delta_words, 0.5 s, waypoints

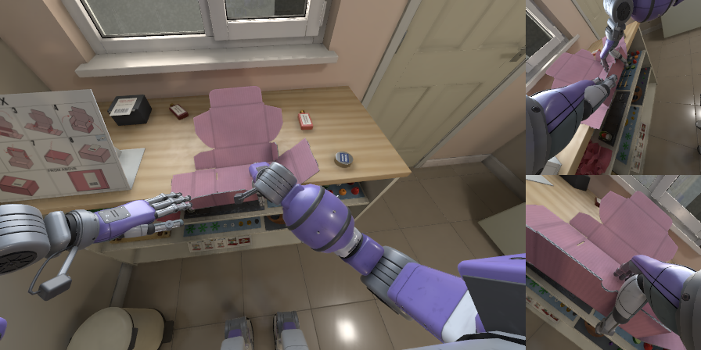R -17 517 323, -1 100 5, -25 -5 97, 96, tips 15 -8 123, 21 106 124, 4 106 125, -13 107 121. L -252 441 145, 0 100 0, -65 0 -76, 32, tips 60 -101 75, 27 -143 97, 4 -154 102, -18 -144 98. Base. Head -6 54. Camera 1391, 0 81 59, 100 0 0

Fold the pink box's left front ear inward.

R right 2 down 14 near 2 tipnear 3 tipright 1t500501501i500500500m501499502r500500500 L down 40 away 6 tipaway 0 close 3t496498499i500500500m500500500r500501501 B500500500
